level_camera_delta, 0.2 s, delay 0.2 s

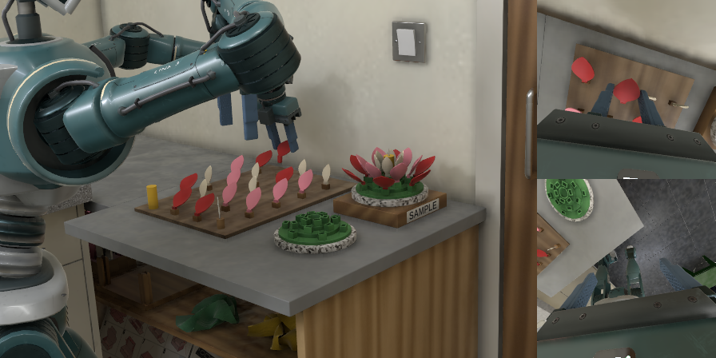R -69 324 1418, 0 100 0, 36 0 -93, 110. L 8 520 2039, 19 96 21, 74 0 -67, 43. Base. Camera 1472, -2 28 96, 100 6 0

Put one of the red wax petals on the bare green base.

R500500500 L511469392502465499496 B500500500
